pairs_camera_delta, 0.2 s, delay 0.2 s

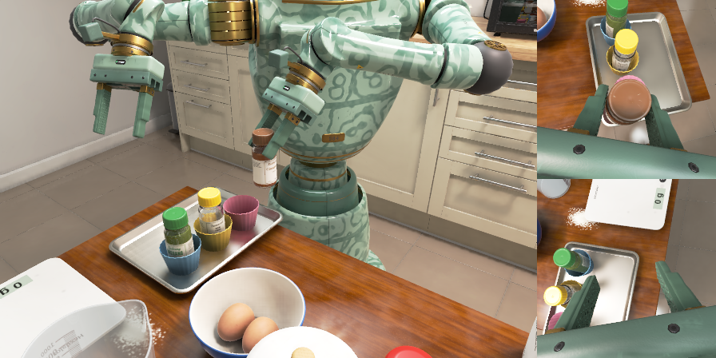R -253 -85 698, -13 99 -6, -96 -11 26, 66. L -10 -58 734, -54 84 8, -50 -39 77, 42. Camera 470, -3 -87 -49

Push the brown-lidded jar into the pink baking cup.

R: position x=+0 y=+0 z=+0 | L: position x=-6 y=+0 z=+14 rotation rx=+0.1 ry=+0.6 rz=+0.3 grip=-10
